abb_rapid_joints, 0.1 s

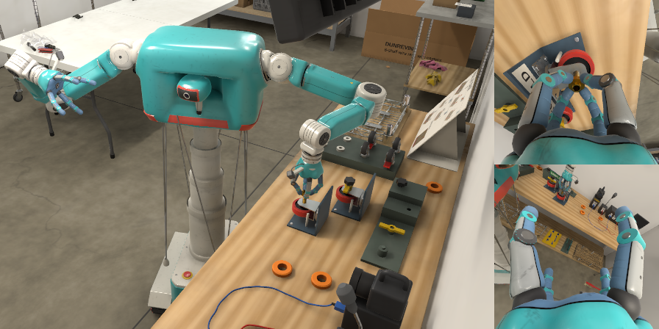R joints 11 54 30 118 -55 88 -108, 342 -320 349, 21 92 -33, 91 -31 -29, 126, tips 0 -73 123, 72 0 123, 0 72 123, -72 0 123. L joints 30 80 -32 117 -97 89 -43, 370 407 114, -1 -2 -100, 12 -99 2, 17, tips 0 16 123, 16 0 123, 0 -15 121, -15 0 121. Torso joints 457. Base. Camera 1575 377 1012, -82 -11 -56, -15 99 3
T_ROB_R: MoveAbsJ [11.4,54.1,29.5,118.2,-55.2,87.5,-108.5], vmax, fine, tool0;
T_ROB_R: g_MoveTo 126.1;
T_ROB_R: Set_thumb [0.0,-72.6,123.2];
T_ROB_R: Set_index [72.4,0.0,123.3];
T_ROB_R: Set_middle [0.0,72.4,123.3];
T_ROB_R: Set_ring [-72.4,0.0,123.3];
T_ROB_L: MoveAbsJ [30.1,79.9,-32.3,116.7,-96.8,88.7,-42.6], vmax, fine, tool0;
T_ROB_L: g_MoveTo 17.5;
T_ROB_L: Set_thumb [0.0,15.8,123.1];
T_ROB_L: Set_index [16.1,0.0,122.7];
T_ROB_L: Set_middle [0.0,-15.0,121.5];
T_ROB_L: Set_ring [-14.9,0.0,121.4];
Set_torso [456.6];
Set_base [0.0,0.0,0.0];

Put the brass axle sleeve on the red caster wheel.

T_ROB_R: MoveAbsJ [11.5,54.1,29.4,118.2,-55.2,87.5,-108.4], vmax, fine, tool0;
T_ROB_L: MoveAbsJ [29.7,79.8,-32.5,116.7,-97.1,88.3,-43.4], vmax, fine, tool0;
T_ROB_L: g_MoveTo 2.7;
T_ROB_L: Set_thumb [-1.0,1.3,115.6];
T_ROB_L: Set_index [-1.9,-2.0,112.6];
T_ROB_L: Set_middle [-5.0,6.5,108.9];
T_ROB_L: Set_ring [7.4,-2.0,108.2];
Set_base [-0.1,0.0,0.0];
